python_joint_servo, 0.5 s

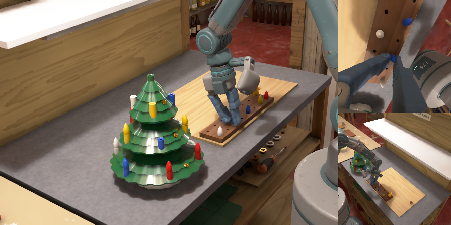R joints -4 24 120 -6 50 -101, 425 11 40, -24 -10 -96, -91 -33 26, 13. Torso joints 163. Camera -447 891 690, 72 -53 -45, -61 -79 -6
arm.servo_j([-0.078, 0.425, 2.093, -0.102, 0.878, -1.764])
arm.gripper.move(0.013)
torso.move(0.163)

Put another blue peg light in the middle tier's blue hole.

arm.servo_j([-0.156, 0.310, 2.119, -0.094, 0.963, -1.808])
arm.gripper.move(0.009)
